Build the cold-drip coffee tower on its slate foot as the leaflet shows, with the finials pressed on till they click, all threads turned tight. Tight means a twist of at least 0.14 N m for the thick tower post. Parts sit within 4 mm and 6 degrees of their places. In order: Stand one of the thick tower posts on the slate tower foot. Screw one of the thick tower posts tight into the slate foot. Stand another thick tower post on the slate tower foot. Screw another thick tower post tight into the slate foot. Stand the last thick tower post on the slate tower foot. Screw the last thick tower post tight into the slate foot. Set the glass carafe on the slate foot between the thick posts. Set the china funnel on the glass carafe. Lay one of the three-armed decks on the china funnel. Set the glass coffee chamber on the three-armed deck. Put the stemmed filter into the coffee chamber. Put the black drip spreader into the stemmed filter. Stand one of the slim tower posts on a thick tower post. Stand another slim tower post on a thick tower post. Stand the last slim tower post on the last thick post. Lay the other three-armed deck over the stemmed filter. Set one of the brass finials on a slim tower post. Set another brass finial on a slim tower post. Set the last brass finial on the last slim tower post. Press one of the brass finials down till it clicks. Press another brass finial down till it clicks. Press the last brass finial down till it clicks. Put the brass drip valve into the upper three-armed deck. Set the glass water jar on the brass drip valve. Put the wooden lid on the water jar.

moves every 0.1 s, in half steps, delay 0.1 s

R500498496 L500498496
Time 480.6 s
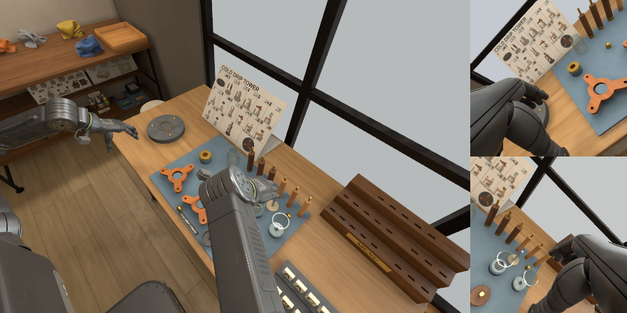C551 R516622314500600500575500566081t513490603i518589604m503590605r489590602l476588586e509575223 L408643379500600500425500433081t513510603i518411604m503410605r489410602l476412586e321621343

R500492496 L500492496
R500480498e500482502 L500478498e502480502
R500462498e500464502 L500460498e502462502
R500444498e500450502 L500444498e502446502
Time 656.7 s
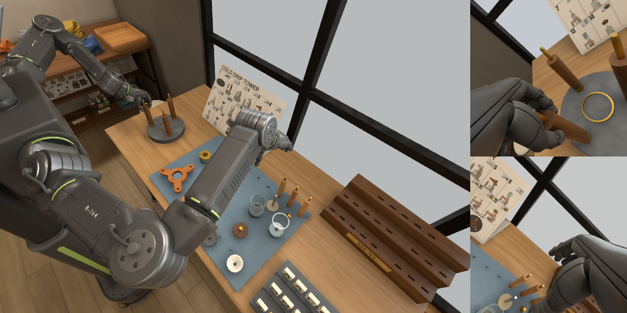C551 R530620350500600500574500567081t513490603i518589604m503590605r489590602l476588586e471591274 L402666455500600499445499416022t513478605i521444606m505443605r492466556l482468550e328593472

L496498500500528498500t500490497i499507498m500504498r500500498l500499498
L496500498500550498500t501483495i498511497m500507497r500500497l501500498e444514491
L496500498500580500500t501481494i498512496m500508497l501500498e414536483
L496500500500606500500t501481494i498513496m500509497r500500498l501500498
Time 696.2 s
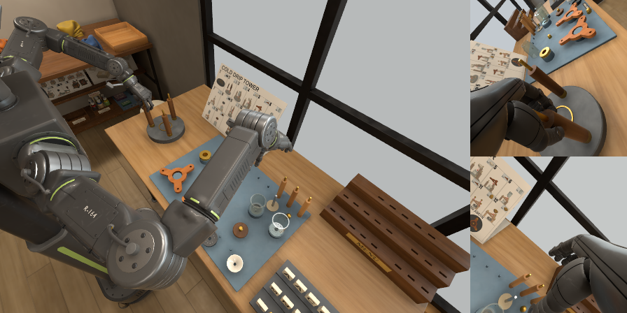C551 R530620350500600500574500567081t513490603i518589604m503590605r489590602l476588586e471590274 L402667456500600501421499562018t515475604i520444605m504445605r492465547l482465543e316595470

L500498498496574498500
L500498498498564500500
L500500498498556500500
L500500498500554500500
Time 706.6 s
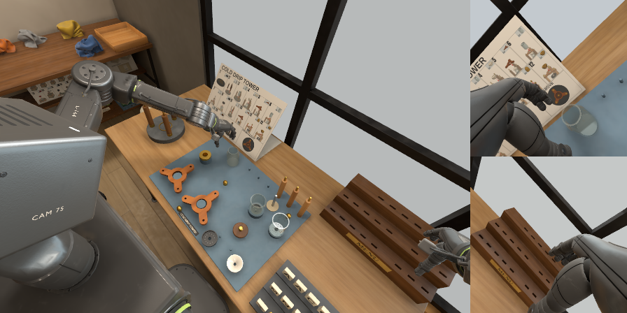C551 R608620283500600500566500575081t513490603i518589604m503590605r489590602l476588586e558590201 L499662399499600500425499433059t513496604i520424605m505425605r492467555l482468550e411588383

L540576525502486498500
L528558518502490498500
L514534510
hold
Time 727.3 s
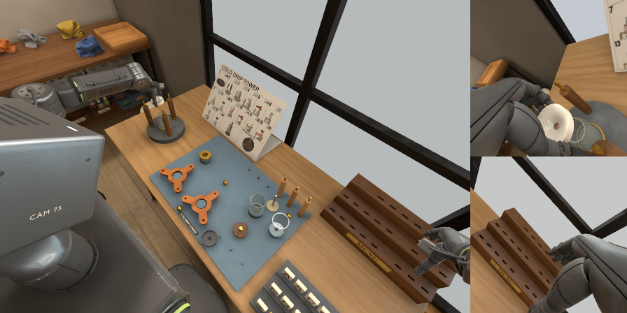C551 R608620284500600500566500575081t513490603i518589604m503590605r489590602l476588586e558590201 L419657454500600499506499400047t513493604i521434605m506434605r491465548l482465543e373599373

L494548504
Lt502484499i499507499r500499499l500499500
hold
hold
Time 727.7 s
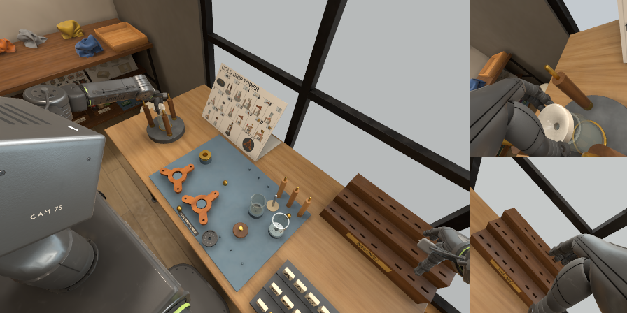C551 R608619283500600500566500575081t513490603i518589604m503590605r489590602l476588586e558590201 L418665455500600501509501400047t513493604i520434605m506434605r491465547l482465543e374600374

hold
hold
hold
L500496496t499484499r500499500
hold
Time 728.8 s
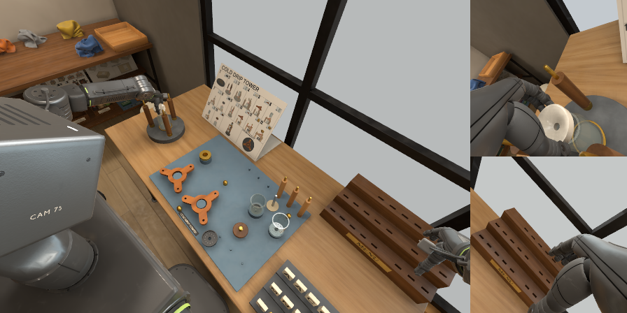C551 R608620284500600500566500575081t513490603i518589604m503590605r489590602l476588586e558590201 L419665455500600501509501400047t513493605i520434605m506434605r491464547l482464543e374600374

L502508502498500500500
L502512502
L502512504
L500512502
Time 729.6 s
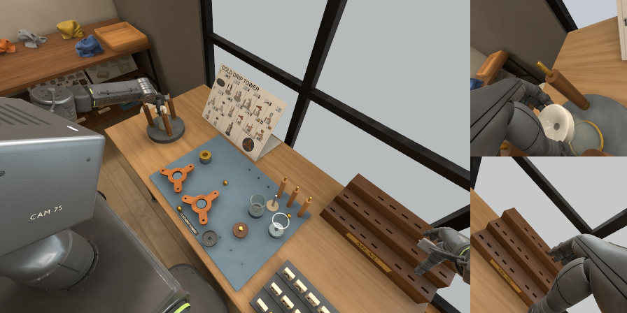C551 R608620284500600500566500575081t513490603i518589604m503590605r489590602l476588586e558590201 L419669456500600500509500400047t513493605i520434605m506434605r491464547l482464543e377601376

L498512498
L498512498
hold
hold
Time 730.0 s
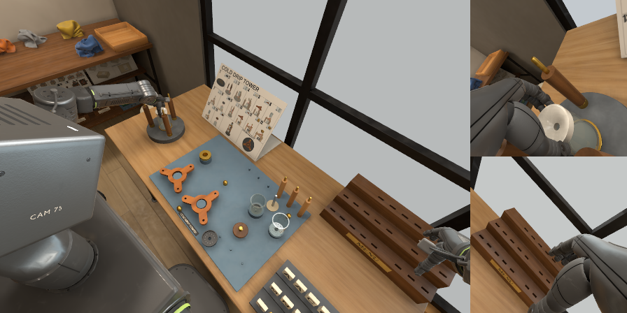C551 R608620284500600500566500575081t513490603i518589604m503590605r489590602l476588586e558590201 L419671456500600500509500400047t513493605i520434605m506434605r491464547l482464543e377602376

hold
Lt501490499i499504499m500506499
Lt500498500i500501500m500501500
Lt500501500i500499500m500499500
L500500498t500501500i500499500m500498500
Lt500502500i500498500m500498500
L500496498t500502500i500497500m500498500
L498478498t500506500i500491500m500492500r500500501l500500501
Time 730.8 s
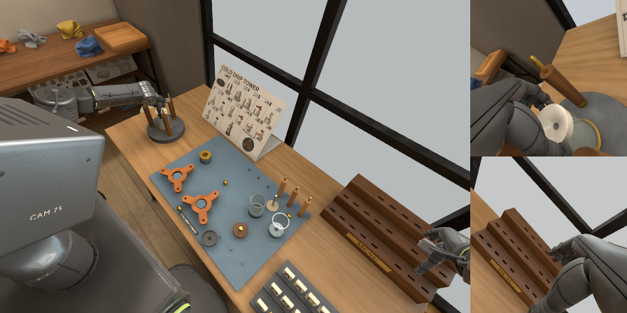C551 R608620284500600500566500575081t513490603i518589604m503590605r489590602l476588586e558590201 L419672456500600500509500400053t513496604i520431605m506431605r491464547l482464543e377602376

L498456496t500504500r500502505l501502504
L496434484500504500500t500501500r500501503l500501503
L495424464500508500500r500502505l501502504
L491432434500514500500t500498500r500501504l500501503
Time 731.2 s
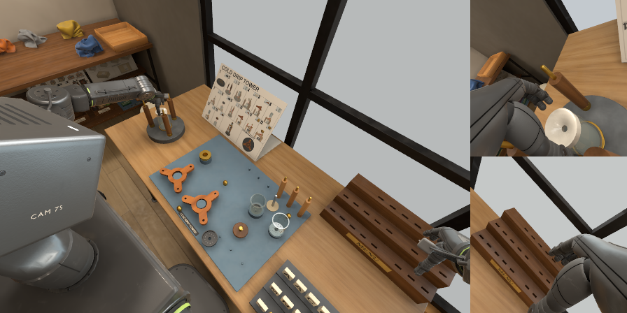C551 R608620284500600500566500575081t513490603i518589604m503590605r489590602l476588586e558590201 L419661453500600500506500400063t513499604i520423605m506424605r492466552l482466547e373600373

L489450404500518500500r500501504
L486476384498522500500r500500502
L488496374498524500500r500500501l500500501
L496514372498524500500
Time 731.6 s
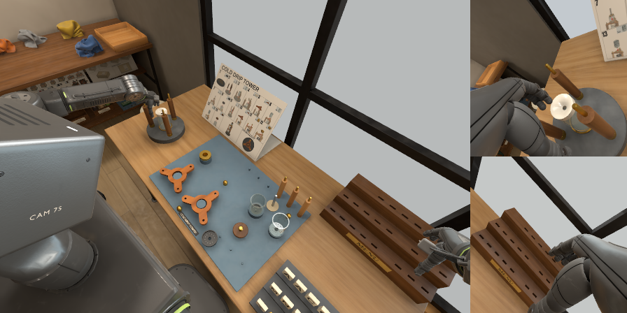C551 R608619283500600500566500575081t513490603i518589604m503590605r489590602l476588586e558590201 L417657433499600501493501400062t513498604i520423605m506424605r492466555l482467549e359600363

L504526374498524500500
L514538376496522500500e459514451
L524546382496522500500e469514460
L534556388496522500500
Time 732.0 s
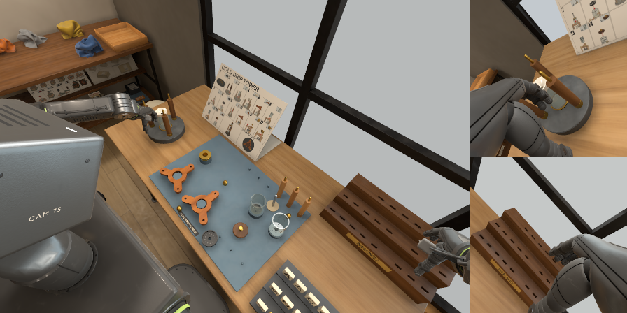C551 R608620283500600500566500575081t513490603i518589604m503590605r489590602l476588586e558590201 L419662415499600501481500402062t513498604i520423605m506424605r492466555l482467549e351603354

L543560393498522498500
L547568397498522498500
L551570401498522498500
L551572407498522500500
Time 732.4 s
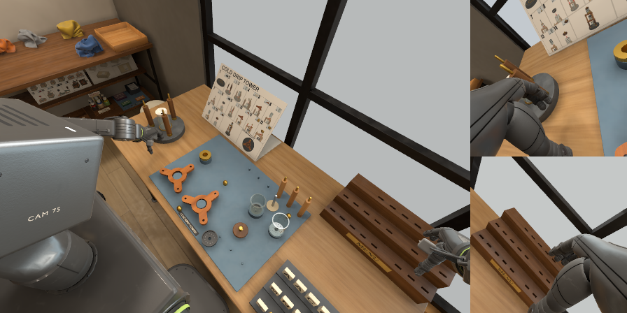C551 R608620283500600500566500575081t513490603i518589604m503590605r489590602l476588586e558590201 L427673397499600500469500405062t513498604i520423605m506424605r492466555l482467549e351603355

L547572415498520500500
L537564431498516500500
L525550452498510498500
L514530472
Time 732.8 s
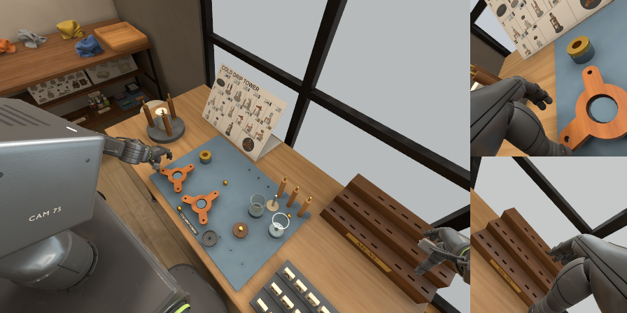C551 R608620284500600500566500575081t513490603i518589604m503590605r489590602l476588586e558590201 L434685385499600500459499409062t513498604i520423605m506424605r492466555l482467550e358604362

hold
L500504496500502500500
hold
hold
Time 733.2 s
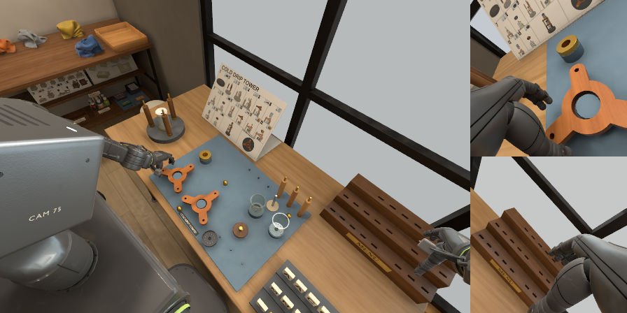C551 R608620283500600500566500575081t513490603i518589604m503590605r489590602l476588586e558590201 L435687383499600499458499409062t513498604i520423605m506424605r492466555l482467550e360604364

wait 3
Lt500503500i499496501m499497500r500501504l501500501
Lt500507500i498494501m499493501r499499521l501502513
Lt500511499i498490499m498489500r497478542l499492532
Lt500510499i498492499m498490500r498451542l495465539
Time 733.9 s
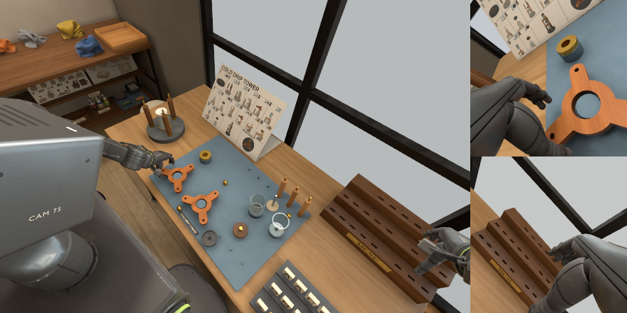C551 R608620283500600500566500575081t513490603i518589604m503590605r489590602l476588586e558590201 L435687383499600499458499409072t513503605i519418606m505419606r491468568l483469557e360604364

Lr499450525l493448524
Lr500469507l495457506
Li500499500m500499500r500486498l499477495
Lr500491499l501492497
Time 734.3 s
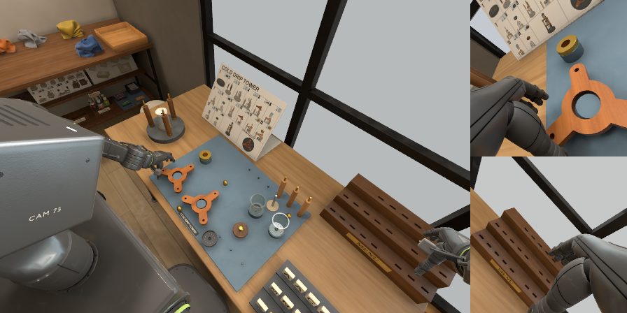C551 R608620283500600500566500575081t513490603i518589604m503590605r489590602l476588586e558590201 L435687383499600499458499409081t513511603i518411604m503411605r490416603l476418588e360604364

Ll501496498
Ll500498499
L498506500t500490501i500506501m500505499r500507500l500502501
L498518500t500484501i500511501m500511499r500512500l500506503
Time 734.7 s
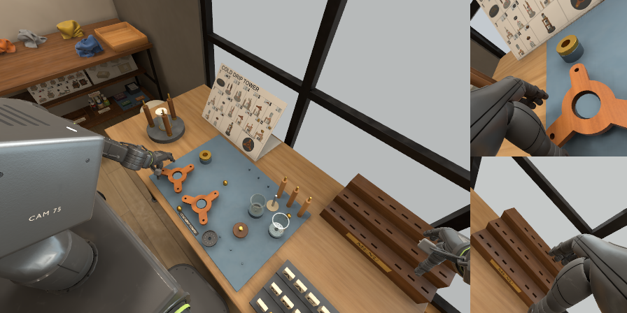C551 R608620283500600500566500575081t513490603i518589604m503590605r489590602l476588586e558590201 L435687383499600499458499409081t513511603i518411604m503411605r490410603l477415587e360604364

L500528502500498500500t500484501i500512501m500512500l500509504
L500534500t500487500i500512500m500513500r500510499l500511503
L500528500t500494500i500511500m500512500r500511500l500510502e514512510
L498516498t500495500i500501500m500501500r500507500l500503500
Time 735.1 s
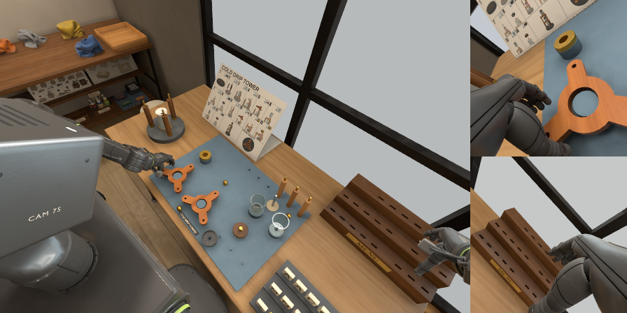C551 R608620283500600500566500575081t513490603i518589604m503590605r489590602l476588586e558590201 L435692384499600499459499409054t513492604i518426605m503426605r490424602l477427592e363606366

Lt501482498i500507500m500503500r500506500l500502500
Lt500499500i500501500m500500501
Lt500490499i500508500m500505500l500501500
Lt499507501i500501500m500503500
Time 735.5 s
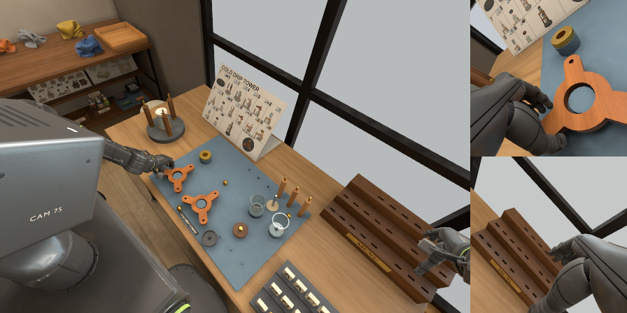C551 R608620283500600500566500575081t513490603i518589604m503590605r489590602l476588586e558590201 L435693384499600499459499409040t513483604i518432606m503429605r490432602l477430592e363606366

Lt499498501i500505500m500505500r500505500l500504500
Lt500498501i500506500m500505500
Lt500496500m500505500r500505500l500504500
Lt500495500i500506500m500505500r500505500l500504500
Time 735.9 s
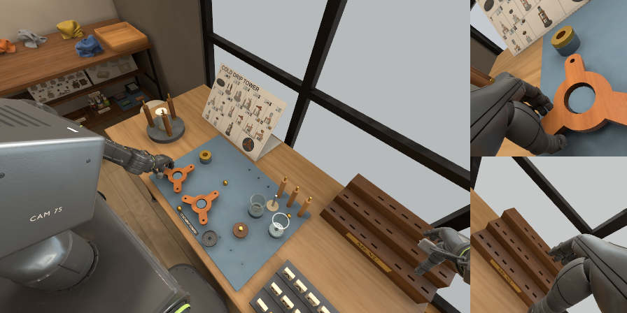C551 R608620283500600500566500575081t513490603i518589604m503590605r489590602l476588586e558590201 L435693384499600499459499409033t513482605i518438606m503435605r490436602l477434592e363606366

Lt500494500i500506500m500505500r500505500l500504500
Lt500499500i500501500m500505500r500505500l500504500
Lm500505500r500505500l500504500
Lt500497499i500504499m500501500r500506500l500505500
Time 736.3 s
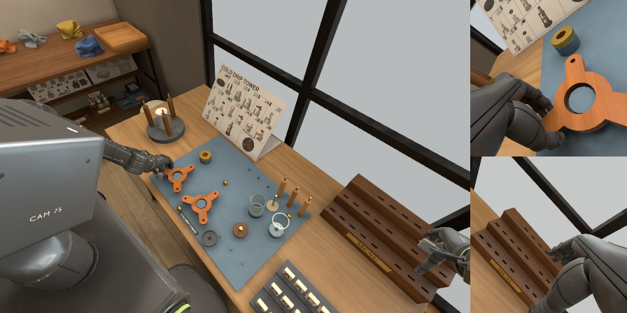C551 R608620283500600500566500575081t513490603i518589604m503590605r489590602l476588586e558590201 L435693384499600499459499409028t513481605i518440606m503441606r490442602l477438592e363606366

Lt501487497i500508498m500501499r500505500l500507500
Lt501478493i500512497m500502498r500502499
Lt502473491i499514496m500505498r500504499
hold
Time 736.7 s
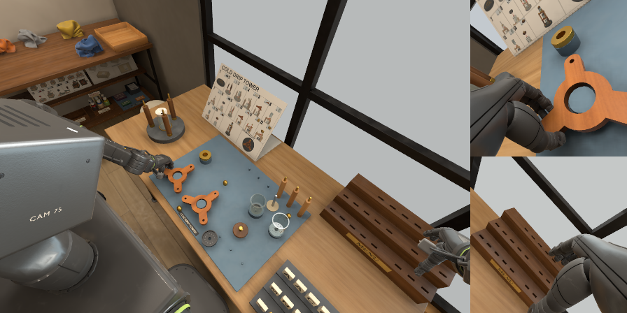C551 R608620283500600500566500575081t513490603i518589604m503590605r489590602l476588586e558590201 L435693384499600499459499409025t513479605i518442606m503441605r489444603l477445592e363606366

Lt502476492r501504499
Lr501504499
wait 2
L498488500
L498468500
L496438506
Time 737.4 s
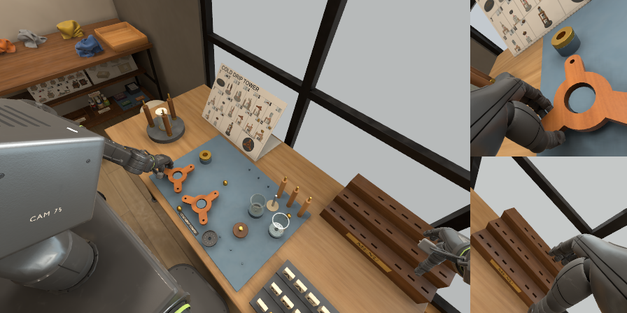C551 R608620283500600500566500575081t513490603i518589604m503590605r489590602l476588586e558590201 L435690384499600499459499409025t513479605i517441605m503442605r490444603l477446592e362606365

L492410520500496498500
L485394538500494498500
L475390558500492498500t500476492r500505498
L467394574500490498500
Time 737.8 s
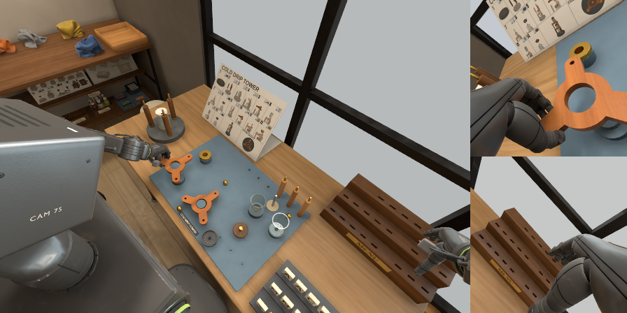C551 R608620283500600500566500575081t513490603i518589604m503590605r489590602l476588586e558590201 L433674389500600499462499408025t513479605i517441606m503442605r489444602l477446592e354602358

L463400589500490498500
L461408597500488498500
L459416601500488498500r501503499
L457422605500488498500
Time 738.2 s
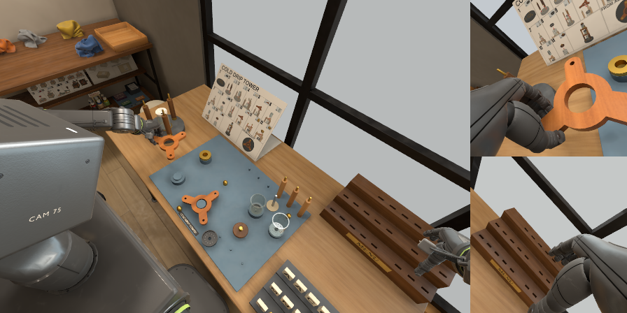C551 R608620283500600500566500575081t513490603i518589604m503590605r489590602l476588586e558590201 L426657408501600499469499405025t513479605i517441606m503442605r489444602l477446592e350601353

L456428609502488498500
L454436613502488498500
L452446617502488498500
L450456621502486498500
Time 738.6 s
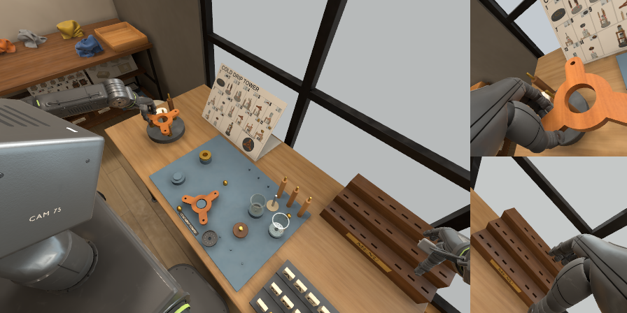C551 R608620283500600500566500575081t513490603i518589604m503590605r489590602l476588586e558590201 L419647426503600499475499403025t513479605i517441606m503442605r490444602l477446592e352600356

L450464623502486498500
L450480621502486500500
L452500617502486500500
L459522597502488500500
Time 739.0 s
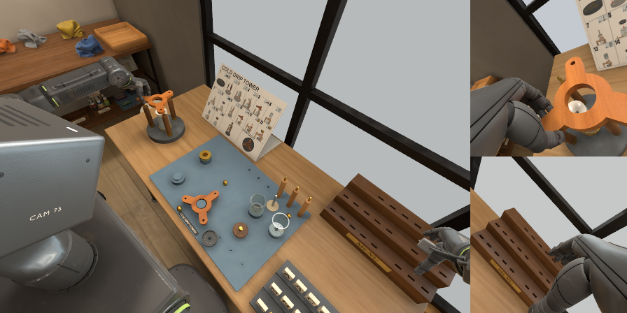C551 R608620284500600500566500575081t513490603i518589604m503590605r489590602l476588586e558590201 L409643449504600498483499401025t513479605i517441606m503442605r490444602l477446592e359599364

L471542564
L484542532
L492528510t499476492i500514496
hold
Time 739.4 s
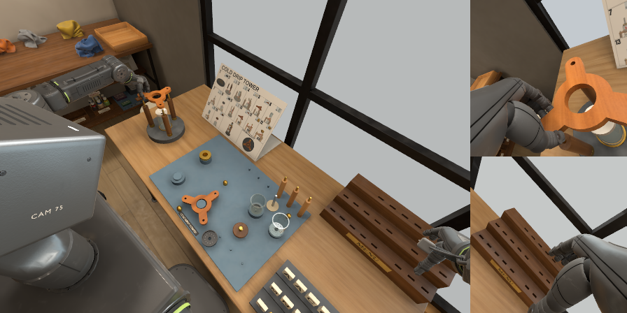C551 R608620284500600500566500575081t513490603i518589604m503590605r489590602l476588586e558590201 L407649456504600499485499401025t513479605i517441606m503442605r490444602l477446592e364600368

L498502498502498500500
hold
hold
hold
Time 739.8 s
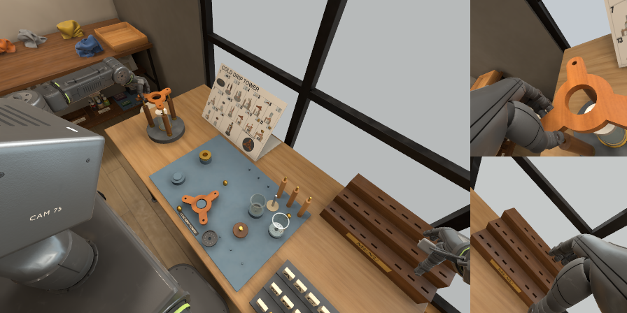C551 R608620284500600500566500575081t513490603i518589604m503590605r489590602l476588586e558590201 L407649456504600499486500401025t512479605i517441606m503442605r489443602l477446592e364600368

L500500498500498498500
L500504498500494496500
L500510496500490494500
L498512496500490492500
L498510496
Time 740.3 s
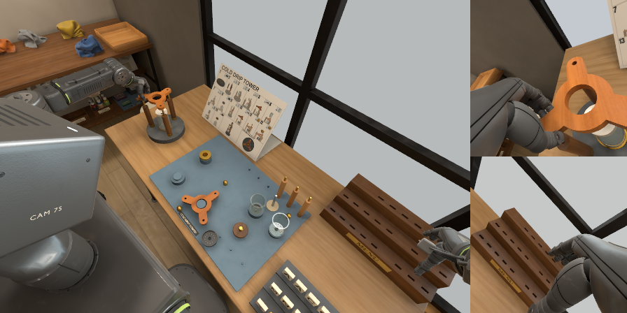C551 R608620284500600500566500575081t513490603i518589604m503590605r489590602l476588586e558590201 L407651456507600499490500400025t512479605i517441606m503442605r489443602l477446592e364600367

L498506498
L500508498
L500510498
L500512496
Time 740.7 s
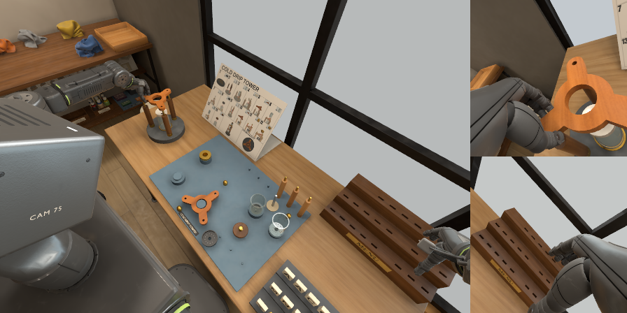C551 R608620284500600500566500575081t513490603i518589604m503590605r489590602l476588586e558590201 L407653456509600500492500400025t512479605i517441606m503442605r489443602l477446592e364601367

L498512498
L498512498t501477492
L498512498
L500512498
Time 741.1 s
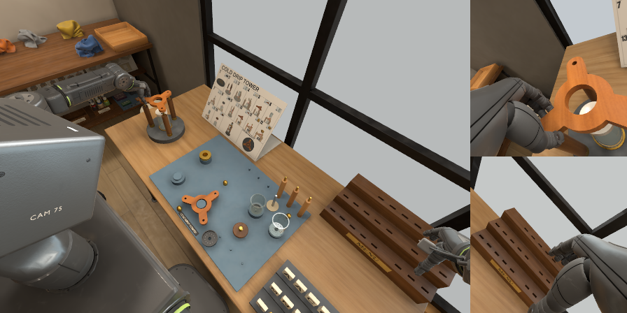C551 R608620284500600500566500575081t513490603i518589604m503590605r489590602l476588586e558590201 L407655456508600499492500400025t512479605i517441606m503442605r489443602l477446592e364601367

L500512498
L500512498
L500512498
L500512498
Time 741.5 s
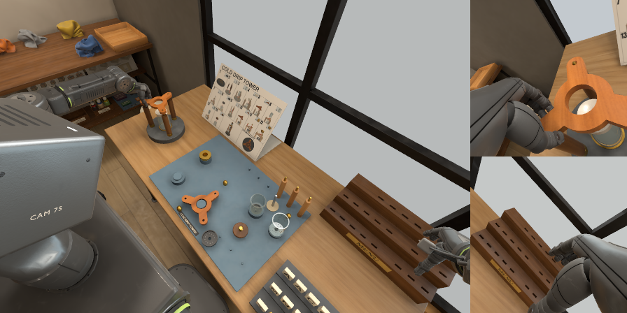C551 R608620284500600500566500575081t513490603i518589604m503590605r489590602l476588586e558590201 L407657456508600500492500400025t512479605i517441606m503442605r489443602l477446592e364602368

L498512498
L498512498
L498512498e502498504
L500512496e502496504
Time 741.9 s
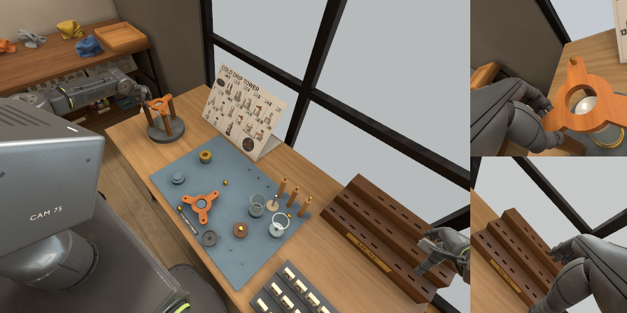C551 R608619284500600500566500575081t513490603i518589604m503590605r489590602l476588586e558590201 L407660456508600499492500400025t512479605i517441606m503442605r489443602l477446592e365602368

L500512496e504496504
L500508498t502477493
hold
L500498498
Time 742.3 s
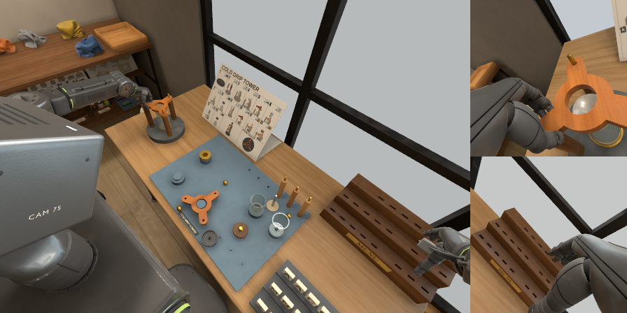C551 R608619283500600500566500575081t513490603i518589604m503590605r489590602l476588586e558590201 L407662456508600500492500400025t512479605i517441606m503442605r489443602l477446592e365601368

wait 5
Lt501487497i500508499m500503500r500503499
Lt500499500i500501500m500501500r500501500
L498498498t500501500i500499500m500499500r500499500l500499500
L498494498t500501500i500498500m500498500r500498500l500498500
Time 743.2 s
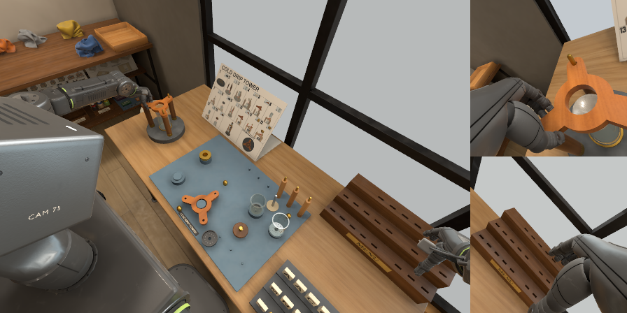C551 R608620284500600500566500575081t513490603i518589604m503590605r489590602l476588586e558590201 L407661456508600500492500400028t512481605i517440606m503441605r489443602l477446592e365601368

L500474496t500501500i500498500m500497500r500497500l500497500
L506454492502504500500t500502500i500498500m500497500r500497500l500496500
L528440472502512500500t500508500i500493500m500493500r500492500l500489500
L551438449500522502500i500495499l500489500
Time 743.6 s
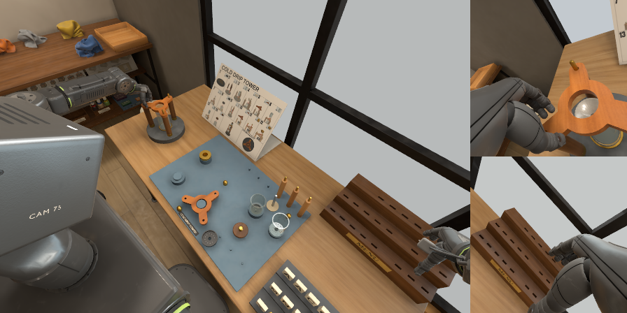C551 R608620284500600500566500575081t513490603i518589604m503590605r489590602l476588586e558590201 L408655454508600500489501401034t512483605i517437606m503437605r489439602l477440592e363600367

L575450427500532502500t500505499m500497500l500491500
L589468415500538502500r500498500
L597486407500540502500
L599496405498542500500
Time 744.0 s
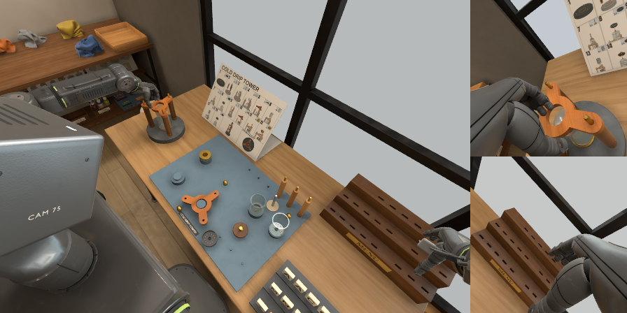C551 R608620283500600500566500575081t513490603i518589604m503590605r489590602l476588586e558590201 L422649441506600499470501405042t512488604i517434605m503433605r489433602l477431592e360600364

L601504403498542500500
L601508403498542500500
L601510403500542500500
L601510403500542500500
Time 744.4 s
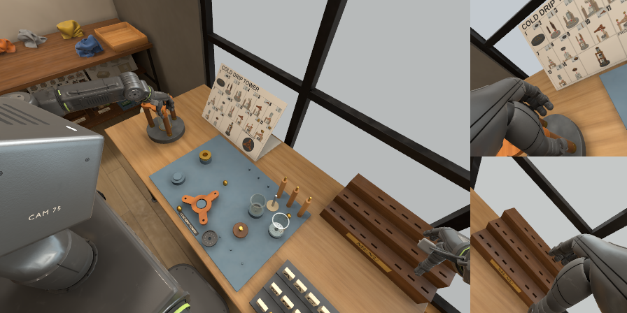C551 R608620283500600500566500575081t513490603i518589604m503590605r489590602l476588586e558590201 L440650425505600498447501415042t512488604i517434605m503434605r489433602l477431592e361600365

L601512403500542502500
L601514401498542502500
L599514403498540500500e547500535
L599514403500540500500e551500535
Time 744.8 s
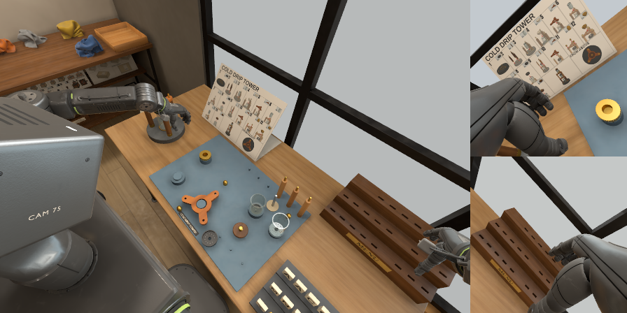C551 R608620283500600500566500575081t513490603i518589604m503590605r489590602l476588586e558590201 L457652408503600497428500431042t512488604i517434605m503434605r489433602l477431592e367601370

L599512403500540500500e559500537
L599512403500542500500e571502539
L599510403500542500500
L597512405502542500500
